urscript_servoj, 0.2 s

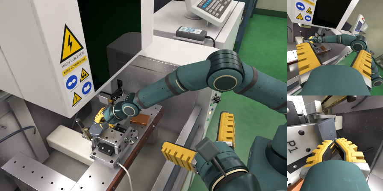R joints -38 67 -34 77 17 1 90, 765 45 340, 74 12 -67, 66 10 75, 0. L joints 38 -28 1 138 76 76 79, 350 237 679, 69 -72 -7, -66 -67 34, 87. Torso joints 112. Camera 299 544 1012, 36 -69 -63, -89 -46 -1
servoj([-0.6570, 1.1706, -0.5910, 1.3375, 0.2898, 0.0186, 1.5666]) # right
rq_move(255) # right
servoj([0.6675, -0.4804, 0.0165, 2.4011, 1.3249, 1.3224, 1.3749]) # left
rq_move(1) # left
set_torso([0.112])

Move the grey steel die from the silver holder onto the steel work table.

servoj([-0.7740, 1.2328, -0.7394, 1.3667, 0.3884, 0.0744, 1.6767]) # right
servoj([0.6671, -0.4778, 0.0175, 2.3990, 1.3254, 1.3213, 1.3754]) # left
